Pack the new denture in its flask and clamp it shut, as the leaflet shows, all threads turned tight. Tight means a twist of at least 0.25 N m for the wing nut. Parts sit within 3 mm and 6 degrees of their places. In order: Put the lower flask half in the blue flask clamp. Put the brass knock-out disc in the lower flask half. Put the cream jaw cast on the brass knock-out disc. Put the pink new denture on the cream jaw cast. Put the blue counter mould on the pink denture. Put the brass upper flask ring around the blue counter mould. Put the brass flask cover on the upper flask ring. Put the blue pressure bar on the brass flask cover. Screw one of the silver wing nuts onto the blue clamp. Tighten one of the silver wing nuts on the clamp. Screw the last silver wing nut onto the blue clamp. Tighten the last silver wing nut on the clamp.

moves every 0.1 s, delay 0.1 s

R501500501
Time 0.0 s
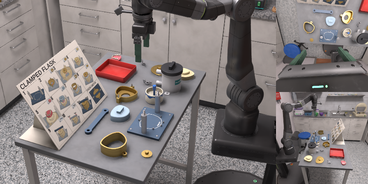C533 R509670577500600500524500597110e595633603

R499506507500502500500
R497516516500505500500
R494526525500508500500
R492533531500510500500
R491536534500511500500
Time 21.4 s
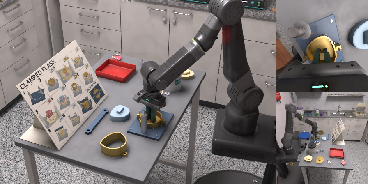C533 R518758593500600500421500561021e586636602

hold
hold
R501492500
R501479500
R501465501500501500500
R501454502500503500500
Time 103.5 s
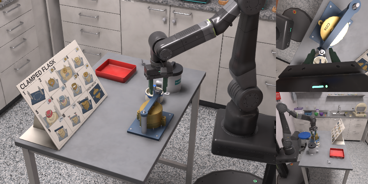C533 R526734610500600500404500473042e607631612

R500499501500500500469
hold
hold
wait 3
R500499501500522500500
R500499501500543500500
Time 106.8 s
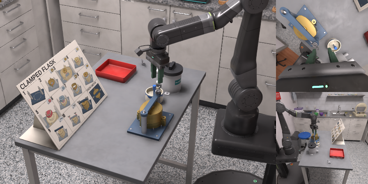C533 R524722621500600500446500584040e611630614

R493494550500481500500
R493498551501481500500
R493502551501481500500
R493506551501481500500
R492510550501481500500
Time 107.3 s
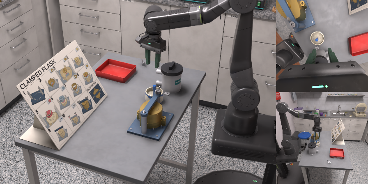C533 R520721648500600499420500560040e604631617

R492513549501481500500
R493515549501481500500
R493517548501481500500
R493518548500481500500
R493519547500481500500
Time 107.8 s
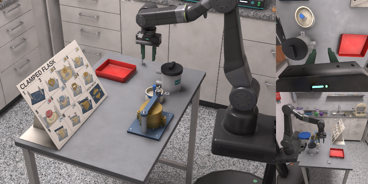C533 R516729674500600500404500528040e590635627

R494520547501481501500
R495520546501481501500
R496521546501481500500
R496521546501481500500
R497521544501482500500
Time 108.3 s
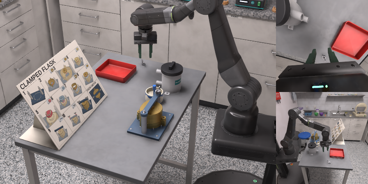C533 R513740700500600500400500492040e576642641

R497521541501482501500
R498519535500484501500
R499517528500488500500
R499515516501493500500
R500513506501497500500
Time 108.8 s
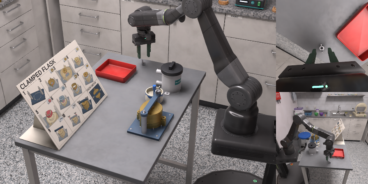C533 R511751720500600499406500465040e567653656

R500507500
hold
hold
R501499499
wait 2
R501504499
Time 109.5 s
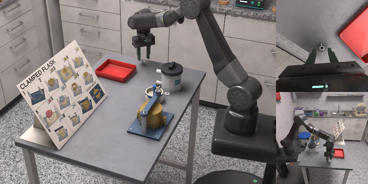C533 R511754721500600500407500463040e565654657

R501510500
R500513500
R500514500
R501512499
R501510499
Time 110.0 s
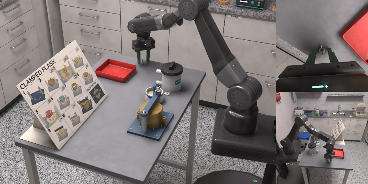C533 R511760721500600500407500463040e564656659

hold
hold
R501499499500500501460
R501499499
hold
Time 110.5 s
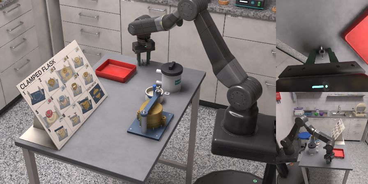C533 R511762721500600500407500463040e563657659

hold
hold
hold
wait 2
R500487498
R500476495
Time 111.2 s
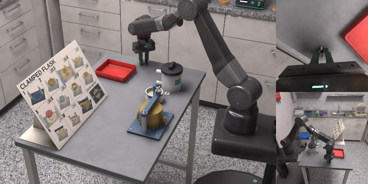C533 R511762721500600500407500463020e563657659

R501471480500501500500
R501471464
R500471454500502499500
R500473452500504499500
R500475451500504500500
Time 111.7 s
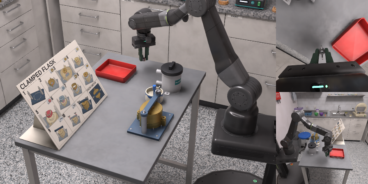C533 R511747705500600500406500466020e570648649

R500476450500504500500
R499477449500504500500
R499479449499504500500
R499481448499504500500
R498482448499504500500
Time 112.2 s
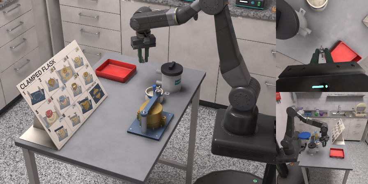C533 R510735678500600500404500474020e580639632

R498484447500504500500
R498485447500504500500
R498487447499504500500
R497488447499504500500
R497489446499504500500
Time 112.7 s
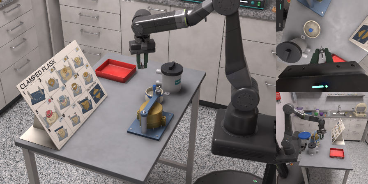C533 R509727649500600501402500481020e589634621

R498490446499504500500
R499492446499504500500
R500494446500504500500
R500496446500504500500
R501498446499504500500
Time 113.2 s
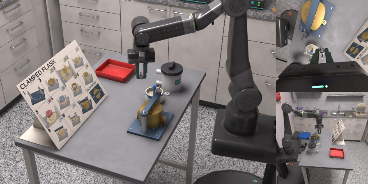C533 R508723620500600501401500489020e595633613

R502500446499504500500
R503502446499504501500
R504504446499504501500
R504506448499503500500
R504506454499503500500
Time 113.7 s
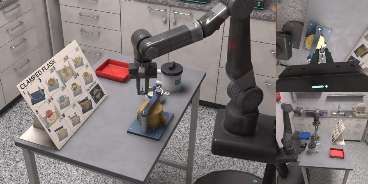C533 R510724590500600501400500496020e596633606

R504507462499503500500
R503510476
R501513488500501500500
R500509496
hold
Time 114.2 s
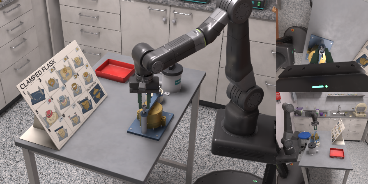C533 R511729575500600501400500500020e593634600

hold
hold
R501499501
R501499502
hold
hold
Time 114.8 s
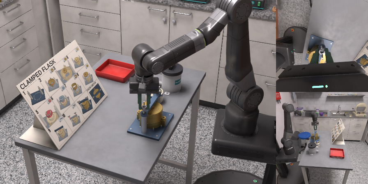C533 R511729575500600501400500500020e592634600

hold
R501503501
R501507501
R501508501
R501506501
R501503501
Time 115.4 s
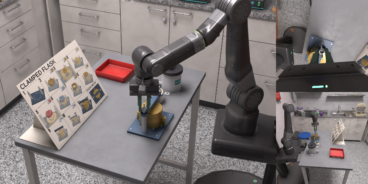C533 R511732576500600501400500500020e592635600

hold
hold
R501502500499522500500
R501502500499545500500
R501502500500554500500
R501502501500555499500
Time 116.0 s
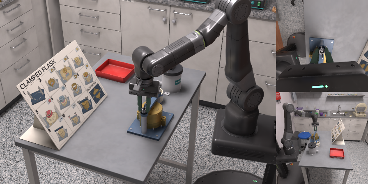C533 R511732576500600500405500532020e591635600

R500502501500555500500
R500502501500555500500
R500501501500555500500
R500501501500555500500
R500501501500555500500
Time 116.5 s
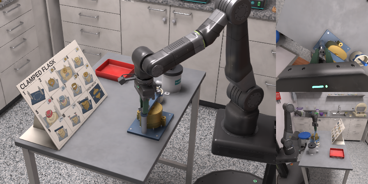C533 R511732575500600500478500597020e591635600

R500501501500555500500
R500501501500555500500
R500501501500552500528
R500501501500533500500
hold
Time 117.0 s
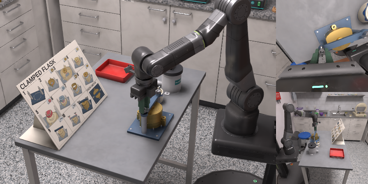C533 R511732575500600500570500571020e591635600

hold
hold
R501500501
R502500499
R504501489500495500500
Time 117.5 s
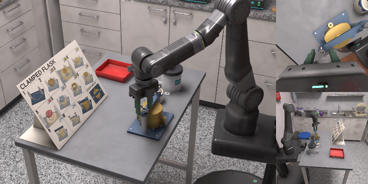C533 R511733575500600500577500564048e591635600

R504502478500491501500
R498501474500489501500
R491500477500488500500
R484500488499488499500
R480499498499488500500
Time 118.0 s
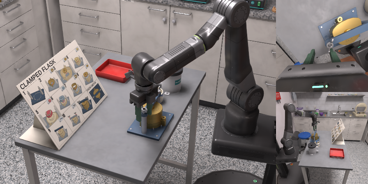C533 R510734565500600501566499575048e588636595

R481499507500488500500
R484499512500488500500
R492499518499488501500
R503500523500488501500
R514499520500488501500
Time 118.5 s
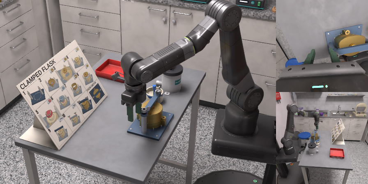C533 R501734569500600500548500588048e583638595

R521499513500488500500
R526499504500488500500
R526499496500488500500
R523499488501489499500
R517499481500489500500
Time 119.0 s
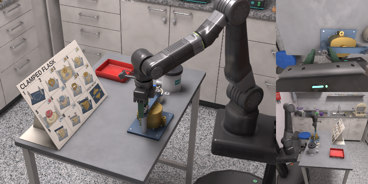C533 R511734573500600500527501596048e591635599

R506500478500488500500
R496499479500488500500
R487499486500489500500
R481500495500489500500
R479500504499488500500
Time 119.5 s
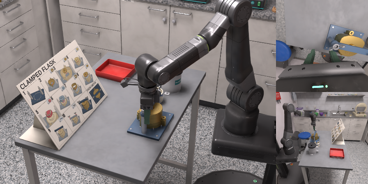C533 R513734563500600501506499600048e590636595

R481500510499488500500
R490499519500488500500
R500499524500488500500
R512499522500488501500
R521499516500488501500
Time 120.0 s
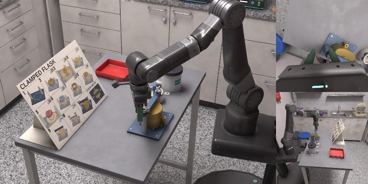C533 R506734569501600500483500599047e586637596

R526499509500488500500
R528499504501489500500
R524499494500489500500
R517499484500489500500
R505500480500488500500
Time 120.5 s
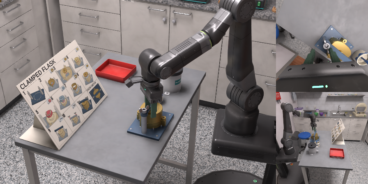C533 R518734573500600500462500592048e596633601

R495500481500488500500
R487499484500489500500
R484499489500488500500
R481499500499488500500
R482500511499488500500
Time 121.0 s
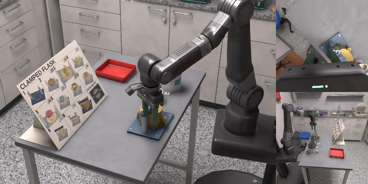C533 R515734564500600501442500582048e592635596

R489500520500488500500
R497500525500488500500
R507499525500489500500
R515499522500489501500
R522499516500488501500
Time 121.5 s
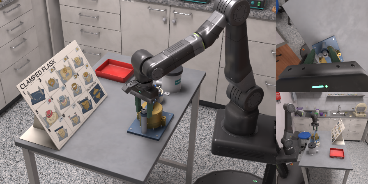C533 R511734573501600500426501567048e591635599

R526499507500488500500
R524499496501489500500
R519500487501489500500
R509500482500488499500
R498499481500488499500
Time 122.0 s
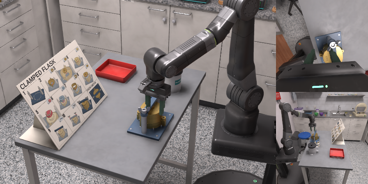C533 R522734575499600500413499549048e600632603

R489500483500488500500
R484500487499488500500
R480500498499488500500
R479499510500489500500
R486499519500489500500
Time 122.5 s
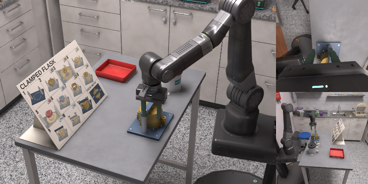C533 R517734568500600500404500528047e594634598

R494500523500489500500
R495499517500493501500
R493499509500494501500
R495500503500477500500
R499500501500461500500
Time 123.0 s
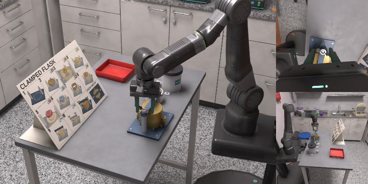C533 R511734575500600500401500511048e591635600

R501499500500471500500
R501499501500489500500
hold
R501500501500500501460
R501499500500500501460
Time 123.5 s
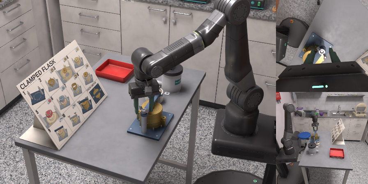C533 R511734576500600500404500473048e590635600

R501499500500500500460
R501499501500501500462
R501500501
R501500501500500500500
hold
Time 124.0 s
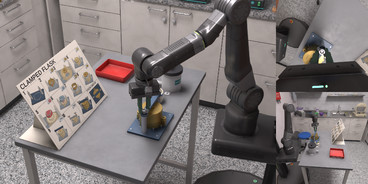C533 R511734575500600500404500473019e591635600

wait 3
R501500501500521500500
R501500501500543500500
R501500501500551500500
R501500501500551500500
R501500501500551500500
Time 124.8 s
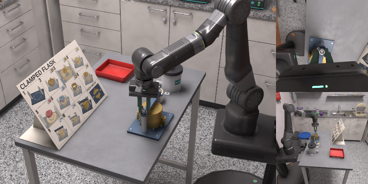C533 R511734575500600500403500523019e591635600

R501500501500549500500
R501500501500539500500
R501500501500527500500
R501500501500514500500
hold
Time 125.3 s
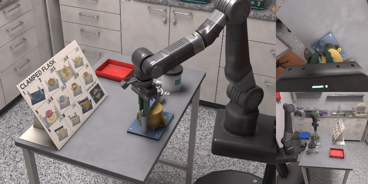C533 R511734575500600500446500584020e591635600

hold
R501500501500506500500
R501500501500510500500
R501500501500508500500
hold
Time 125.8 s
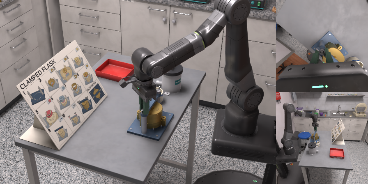C533 R511734575500600500454500589020e591635600

hold
R501500501500503500520
hold
R501500501500502500500
hold
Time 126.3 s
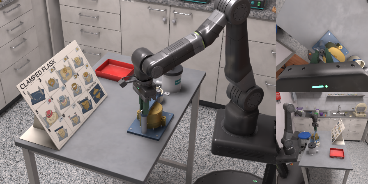C533 R511734575500600500456500590020e591635600

hold
hold
R500491501
R500479501
R504466504
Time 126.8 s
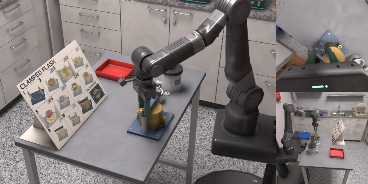C533 R511731576500600500457500590040e591635600

R509457510
R513454516500500500540
R515455518500500500540
R515460517500500500540
R513466515500500500540
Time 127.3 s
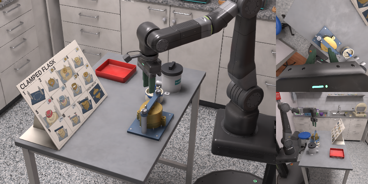C533 R516709582500600500457500590040e602632606

R509480511500500500540
R504498506500500500540
R501507502500500499531
R500505501
hold
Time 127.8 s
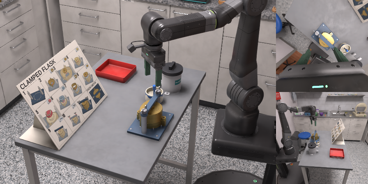C533 R519703586500600500457500590086e608631609

R501500500
hold
hold
hold
hold
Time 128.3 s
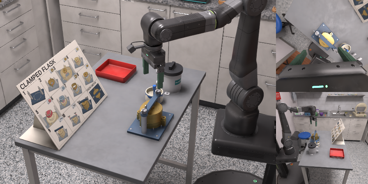C533 R519704586500600500457500590110e607631609

hold
hold
R500500500
hold
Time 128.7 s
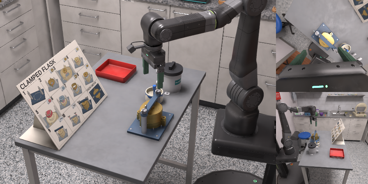C533 R519704586500600500457500590110e607631609

hold
hold
hold
hold
hold
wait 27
done
